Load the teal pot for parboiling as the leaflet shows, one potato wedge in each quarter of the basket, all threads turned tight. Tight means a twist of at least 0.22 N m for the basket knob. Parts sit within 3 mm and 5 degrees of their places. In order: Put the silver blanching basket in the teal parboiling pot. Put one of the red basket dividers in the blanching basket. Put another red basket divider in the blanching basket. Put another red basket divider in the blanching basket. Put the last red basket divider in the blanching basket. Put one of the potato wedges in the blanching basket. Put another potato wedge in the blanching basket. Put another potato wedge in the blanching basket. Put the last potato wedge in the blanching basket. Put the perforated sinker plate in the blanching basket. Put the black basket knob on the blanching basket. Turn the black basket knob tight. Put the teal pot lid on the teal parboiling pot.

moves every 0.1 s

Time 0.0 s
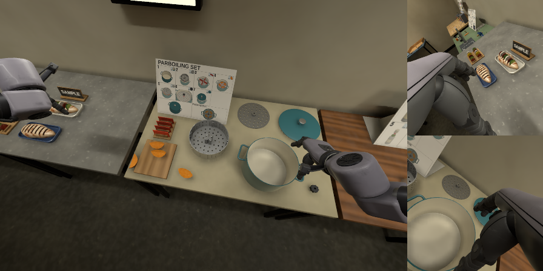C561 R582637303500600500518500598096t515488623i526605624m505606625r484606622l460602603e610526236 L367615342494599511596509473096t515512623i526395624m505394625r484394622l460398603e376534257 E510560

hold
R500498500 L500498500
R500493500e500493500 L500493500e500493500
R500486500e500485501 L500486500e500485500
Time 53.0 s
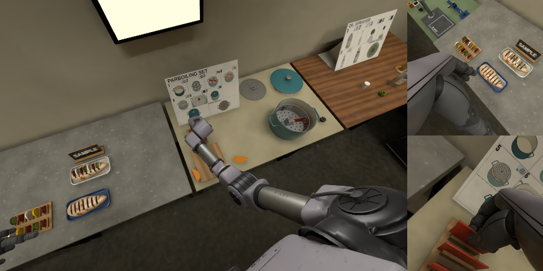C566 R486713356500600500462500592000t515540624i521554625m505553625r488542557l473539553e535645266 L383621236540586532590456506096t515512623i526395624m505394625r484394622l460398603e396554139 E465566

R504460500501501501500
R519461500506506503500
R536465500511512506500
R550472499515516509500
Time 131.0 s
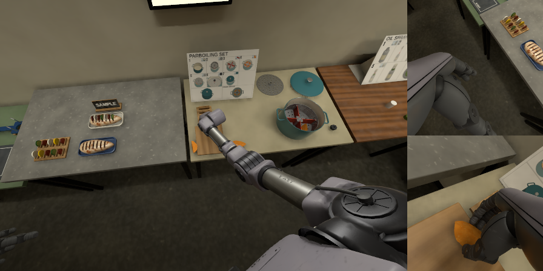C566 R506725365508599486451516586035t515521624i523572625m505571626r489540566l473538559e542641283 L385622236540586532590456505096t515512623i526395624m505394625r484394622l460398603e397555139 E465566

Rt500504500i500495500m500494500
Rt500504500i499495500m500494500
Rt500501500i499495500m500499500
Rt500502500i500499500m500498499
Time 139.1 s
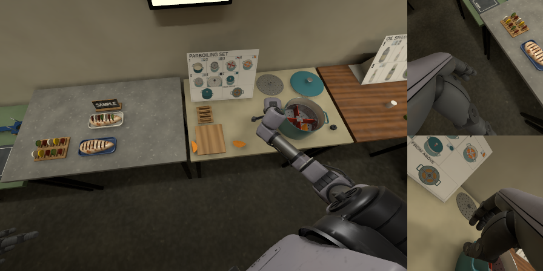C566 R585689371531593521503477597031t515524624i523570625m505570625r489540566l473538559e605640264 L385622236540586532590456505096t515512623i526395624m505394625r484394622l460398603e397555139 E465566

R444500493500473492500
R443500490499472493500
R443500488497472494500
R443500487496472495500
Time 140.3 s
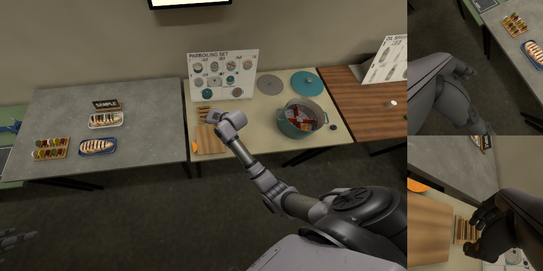C566 R515693353516594531407504536031t515524624i523570625m505570625r489540566l473538559e565652259 L385622236540586532590456505096t515512623i526395624m505394625r484394622l460398603e397555139 E465566

R457517473485475496500
R458519471484475496500
R461520470483476496500
R464521472484478496500
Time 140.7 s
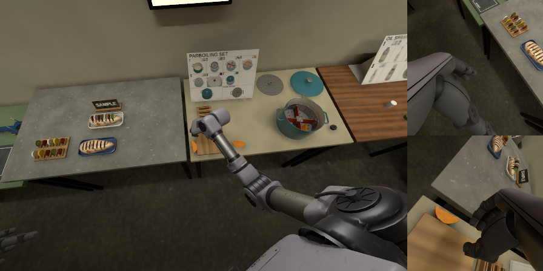C566 R497702340514598515401514498031t515524624i523570625m505570625r489540566l473538559e549649265 L385622236540586532590456505096t515512623i526395624m505394625r484394622l460398603e397555139 E465566

R468522476486481496500
R480524484491487498500
R491522493496494500500
R499514498
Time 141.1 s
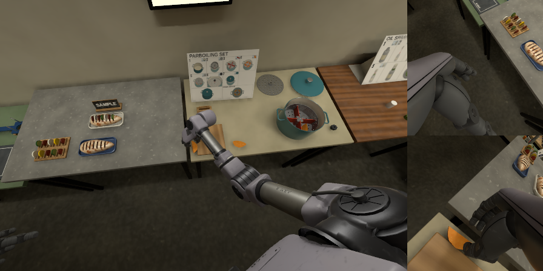C566 R488711333515599504404516476031t515524624i523570625m505570625r489540566l473538559e539645270 L385622236540586532590456505096t515512623i526395624m505394625r484394622l460398603e397555139 E465566

hold
R500500501500500500500
R500500500
hold
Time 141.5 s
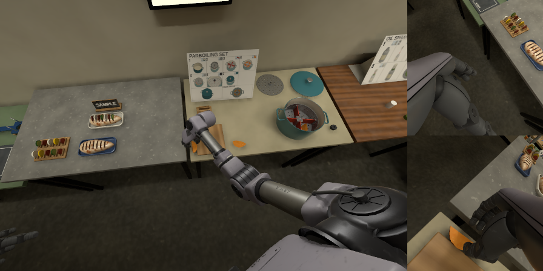C566 R488713333515599504404516476031t515524624i523570625m505570625r489540566l473538559e539645271 L385622236540586532590456505096t515512623i526395624m505394625r484394622l460398603e397555139 E465566

hold
hold
R500501500500501501500t500496500i500504500m500504500
R501503500499501502500t500495500i500505500m500505500
R503505501499502503500
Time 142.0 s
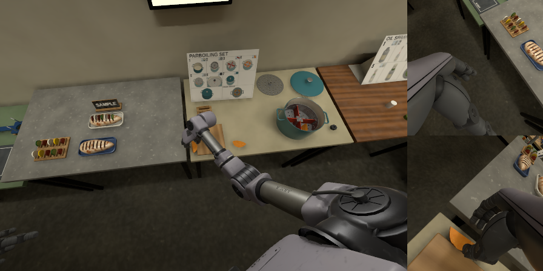C566 R488714333513599503404513477039t515520624i523574625m505574625r489540566l473538559e539645271 L385622236540586532590456505096t515512623i526395624m505394625r484394622l460398603e397555139 E465566

R503506501499502504500
R503506500499502504500
R503506500499502504500
R502505501499502504500
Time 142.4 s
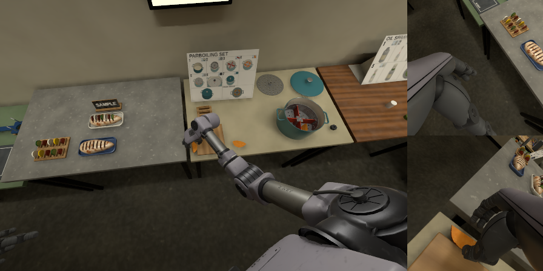C566 R489716333507600501402507480041t515519624i523575625m505575625r489540566l473538559e542646271 L385622236540586532590456505096t515512623i526395624m505394625r484394622l460398603e397555139 E465566

R502505501499502505500
R502505501500501504500
R503506500500501504500
R502506500499502504500
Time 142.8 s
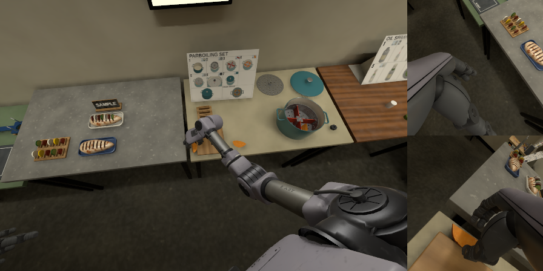C566 R489719333501600500402501482041t515519624i523575625m505575625r489540566l473538559e545646272 L384622236540586532590456505096t515512623i526395624m505394625r484394622l460398603e397555139 E465566

R502505500
R501505500
R500506500
R500506501
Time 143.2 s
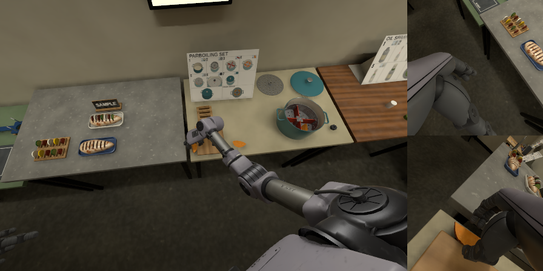C566 R490721333500600500402500482041t515519624i523575625m505575625r489540566l473538559e546646272 L385622236540586532590456505096t515512623i526395624m505394625r484394622l460398603e397555139 E465566

R500505501
R500506500
R500505500
R499504500
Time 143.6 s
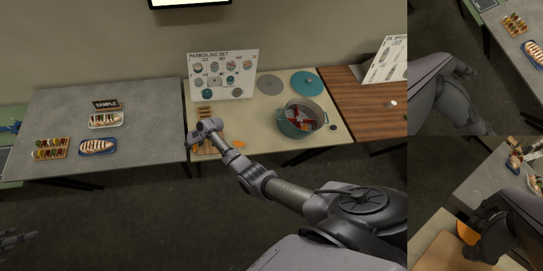C566 R490723333500600500402500482041t515519624i523575625m505575625r489540566l473538559e545646273 L385622236540586532590456505096t515512623i526395624m505394625r484394622l460398603e397555139 E465566

R499504500
R500505500
R501504500
R500503500
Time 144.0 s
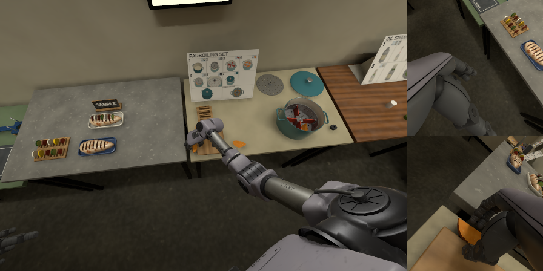C566 R490725333500600500402500483041t515519624i523575625m505575625r489540566l473538559e545645274 L385622236540586532590456505096t515512623i526395624m505394625r484394622l460398603e397555139 E465566

R500504500
hold
R500502500
hold
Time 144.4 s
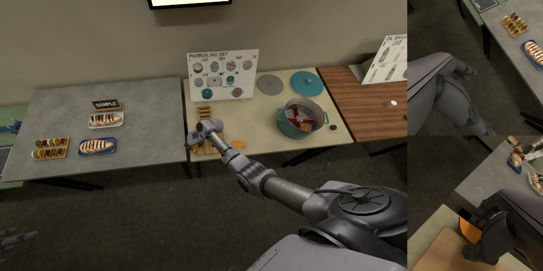C566 R490726333500600500402500483041t515519624i523575625m505575625r489540566l473538559e545645275 L385622236540586532590456505096t515512623i526395624m505394625r484394622l460398603e397555139 E465566

hold
hold
Rt500502500i500498500m500497500
Rt500505500i500495500m500495500
Rm500495500
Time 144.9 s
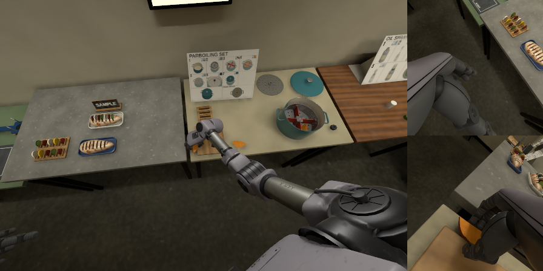C566 R490726333500600500402500483034t515522624i523571625m505571625r489540566l473538559e545645275 L385622236540586532590456505096t515512623i526395624m505394625r484394622l460398603e397555139 E465566

Rt500504500i500495500m500495500
Rt500503500i500495500m500495500
Rt500503500i500495500m500494500
Rt500503501i499495500m500500499
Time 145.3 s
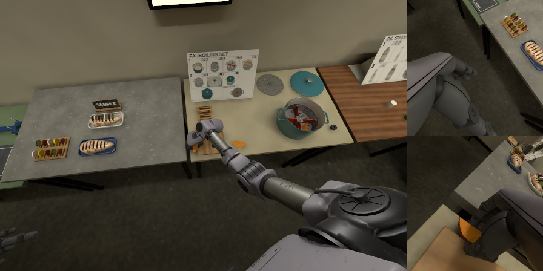C566 R489726333500600500402500483027t515525624i522567626m505567626r489540566l473538559e544645275 L384622236540586532590456505096t515512623i526395624m505394625r484394622l460398603e397555139 E465566

Rt501501500i500499500m500498499
R501500500t501510498i500495499m500494498r500500499l500500499
Rt502517495i499491497m500490497r500500497l500500497
Rt502520493i499489496m500489496
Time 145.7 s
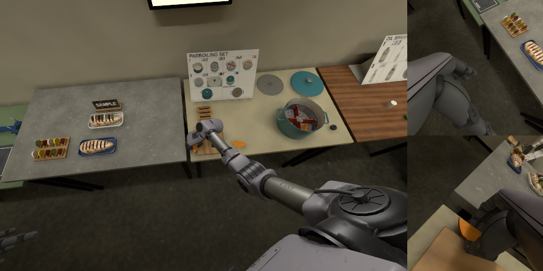C566 R490726333500600500402500483024t515527624i522566625m505566625r489540564l473538557e545645275 L385622236540586532590456505096t515512623i526395624m505394625r484394622l460398603e397555139 E465566

Rt502521493i499488496m500488495r500500497l500500498
Rt501520494m500488496r500500497l500500498
Rt501514497i499491498m500491497l500500498
Rr500500497l500500498
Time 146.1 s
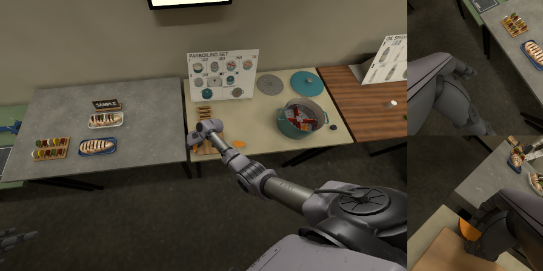C566 R490726333500600500402500483024t515527624i522565625m505566625r489540560l473538555e545645275 L385622236540586532590456505096t515512623i526395624m505394625r484394622l460398603e397555139 E465566

R500497500i499492498l500501498
R501487500r500501497l500501498
R503476501501499500500
R512467502502497499500t502516496l500501498
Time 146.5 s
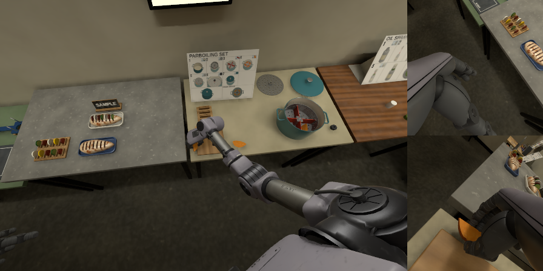C566 R491719333500600501402500481024t515527624i522565625m505565625r488541557l473539552e546647272 L384622236540586532590456505096t515512623i526395624m505394625r484394622l460398603e397555139 E465566

R526464505505495499500t502518495i499491498m500490497r500501499
R543470509508491498500t502520494i499490497m500489496l500501499
R555477511510489497500t502522493i499489497r500501499l500501499
R560479512511488497500r500501499
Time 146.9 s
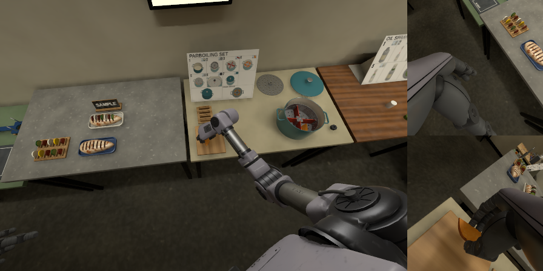C566 R510706338502599515405507469023t514527624i522565625m505565626r488542556l472540551e561650269 L384622236540586532590456505096t515512623i526395624m505394625r484394622l460398603e397555139 E465566

R561480512511487497500
R559480512511487497500
R560479512511487497500
R560480512511488497500
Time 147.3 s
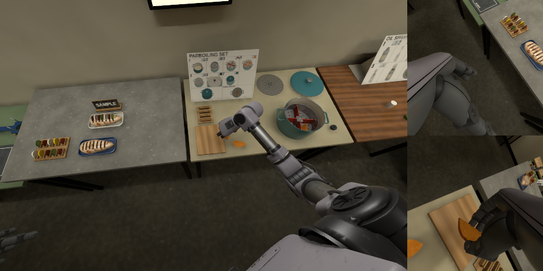C566 R536697343502595532413518454023t514527624i522565626m505565626r488543556l472540550e587646271 L385622236540586532590456505096t515512623i526395624m505394625r484394622l460398603e397555139 E465566

R559481512511488497500
R556482511510488497500t502517495i499491497m500490496
R549484510509490497500t502515496i499492498m500491497
R538487508507492498500
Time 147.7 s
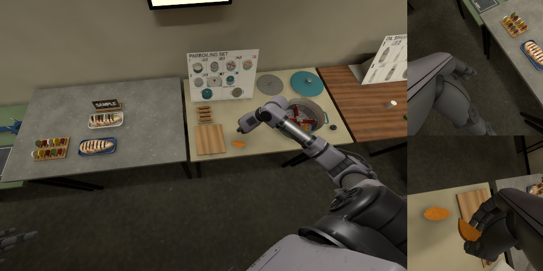C566 R558689348500589546423529444023t515527624i522565626m505565626r488543556l472540550e615629275 L385622236540586532590456505096t515512623i526395624m505394625r484394622l460398603e397555139 E465566

R524492505505495499500m500492497
R511496502
hold
hold
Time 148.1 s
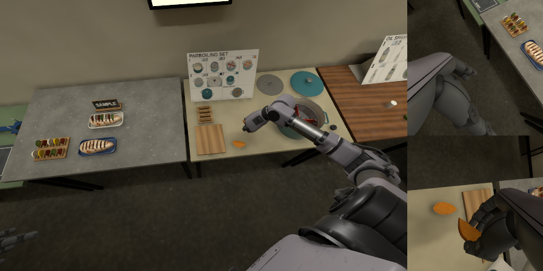C566 R563688349499588548424531442024t515527624i522565626m505565626r488543556l472540550e623621276 L384622236540586532590456505096t515512623i526395624m505394625r484394622l460398603e397555139 E465566

hold
B499498501
B497493505
B492485513
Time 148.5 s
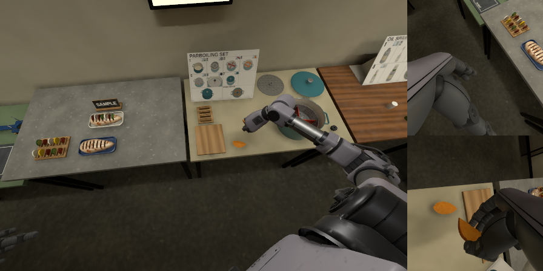C566 R561683351499588548425531441024t515527624i522565626m505565626r488543556l472540550e622617279 L384618235540586532590456507096t515512623i526395624m505394625r484394622l460398603e398551139 E465566

B487476523
B482467531
B479460537
B476453544
